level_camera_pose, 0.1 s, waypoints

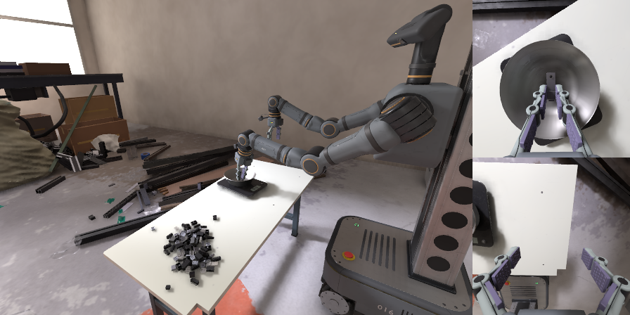R 210 384 1263, 0 100 0, 56 0 83, 106. L 12 496 1043, -13 95 28, 90 -1 44, 15. Camera 553, -1 35 94, 100 2 0
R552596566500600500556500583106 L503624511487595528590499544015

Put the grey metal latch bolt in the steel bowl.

L503627510487595528590500544000
